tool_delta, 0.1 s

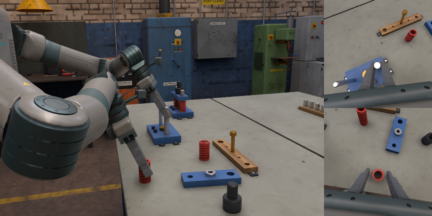R -59 355 743, 39 92 9, 23 0 -97, 56. L 10 287 1064, 49 87 -4, -8 0 -100, 20. Base. Camera 398, -1 24 97, 100 3 0

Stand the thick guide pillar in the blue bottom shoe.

R500500500500500500465 L499500498500500500535 B500500500
